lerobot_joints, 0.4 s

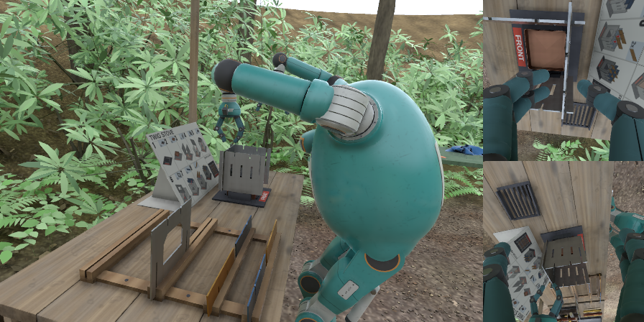R joints 89 95 -49 101 117 -101 -145, 425 -351 343, 0 20 -98, -100 0 0, 126, tips 0 -75 146, 12 74 147, -12 74 147. L joints 117 28 -82 72 -72 89 78, 494 -48 235, -8 -2 -100, 98 18 -8, 33, tips 0 26 145, 12 -25 147, -12 -25 146. Torso joints 449. Base. Camera -13 991 448, 38 -89 -25, -91 -41 6
{"right_j1.pos": 89.4, "right_j2.pos": 95.2, "right_j3.pos": -48.6, "right_j4.pos": 101.2, "right_j5.pos": 117.1, "right_j6.pos": -100.7, "right_j7.pos": -145.0, "right_grip.pos": 100, "right_thumb_x.pos": 0.0, "right_thumb_y.pos": -75.5, "right_thumb_z.pos": 145.6, "right_index_x.pos": 11.5, "right_index_y.pos": 73.9, "right_index_z.pos": 146.7, "right_middle_x.pos": -11.5, "right_middle_y.pos": 73.9, "right_middle_z.pos": 146.9, "left_j1.pos": 117.1, "left_j2.pos": 28.0, "left_j3.pos": -81.7, "left_j4.pos": 71.5, "left_j5.pos": -71.5, "left_j6.pos": 88.7, "left_j7.pos": 78.2, "left_grip.pos": 26, "left_thumb_x.pos": 0.0, "left_thumb_y.pos": 25.6, "left_thumb_z.pos": 145.2, "left_index_x.pos": 11.5, "left_index_y.pos": -24.9, "left_index_z.pos": 146.9, "left_middle_x.pos": -11.5, "left_middle_y.pos": -24.6, "left_middle_z.pos": 146.3, "t1.pos": 449.0, "forward.pos": 0.0, "left.pos": 0.0, "turn_left.pos": 0.0}

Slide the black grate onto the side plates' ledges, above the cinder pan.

{"right_j1.pos": 89.4, "right_j2.pos": 95.2, "right_j3.pos": -48.6, "right_j4.pos": 101.2, "right_j5.pos": 117.0, "right_j6.pos": -100.7, "right_j7.pos": -145.1, "right_grip.pos": 100, "right_thumb_x.pos": 0.0, "right_thumb_y.pos": -75.4, "right_thumb_z.pos": 145.7, "right_index_x.pos": 11.5, "right_index_y.pos": 73.8, "right_index_z.pos": 146.8, "right_middle_x.pos": -11.5, "right_middle_y.pos": 73.5, "right_middle_z.pos": 147.0, "left_j1.pos": 117.1, "left_j2.pos": 27.9, "left_j3.pos": -81.8, "left_j4.pos": 71.4, "left_j5.pos": -71.5, "left_j6.pos": 88.7, "left_j7.pos": 78.2, "left_grip.pos": 26, "left_thumb_x.pos": 0.0, "left_thumb_y.pos": 25.8, "left_thumb_z.pos": 145.2, "left_index_x.pos": 11.5, "left_index_y.pos": -24.7, "left_index_z.pos": 147.0, "left_middle_x.pos": -11.5, "left_middle_y.pos": -24.3, "left_middle_z.pos": 146.2, "t1.pos": 448.9, "forward.pos": -9.2, "left.pos": -38.9, "turn_left.pos": 6.4}
